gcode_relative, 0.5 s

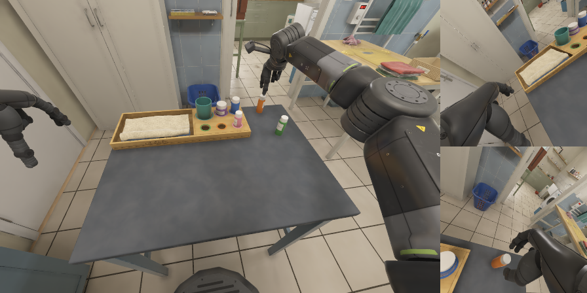R 761 -299 122, -1 1 -100, 95 -30 -1, 41, tips 15 19 125, 24 75 125, 6 75 126, -10 40 66, -21 39 60. L 457 299 202, 0 0 -100, -100 0 0, 96, tips 15 12 123, 23 -105 124, 6 -106 126, -10 -40 66, -21 -39 60. Base. Head -9 37. Camera 170 -13 449, 66 -12 -74, -15 -99 3

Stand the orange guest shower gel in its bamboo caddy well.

T1 G91 G1 X5.9 Y-7.2 Z-9.4 A-0.4 B0.1 C-0.9 S40.7
